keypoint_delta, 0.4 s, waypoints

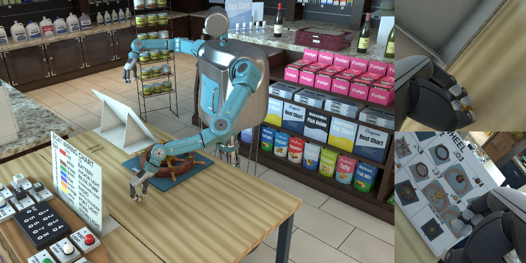R -429 727 2081, 0 100 0, -51 0 -86, 32, tips 15 23 124, 21 71 126, 4 71 125. L -276 960 1225, 0 100 -1, 83 0 56, 7, tips 15 -34 124, 22 -55 126, 4 -56 125. Base. Camera 991, -1 47 88, 100 3 0

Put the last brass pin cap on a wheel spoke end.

R500500500498500496503500504t500500500i500500500m500500500 L517422532494499491502499506t502488497i499507497m501504498 B500500500
